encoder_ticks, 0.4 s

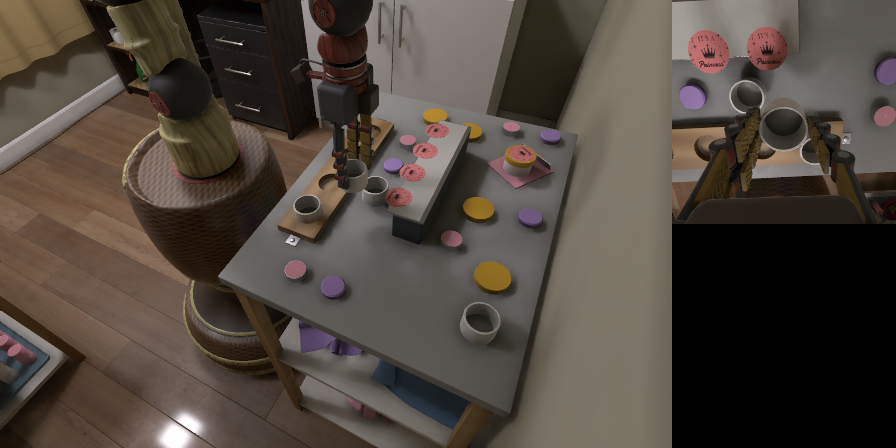R joints 27 -12 28 107 -1 57 -4, 413 -193 121, 1 -2 -100, -38 -92 1, 52. Torso joints 32. Base. Camera 476 -729 601, -12 64 -76, 99 10 -7
2351,1908,2363,3267,2040,2691,2005,52,32,0,0,2048

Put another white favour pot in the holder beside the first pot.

2286,1870,2385,3326,2046,2653,2066,49,32,0,0,2048
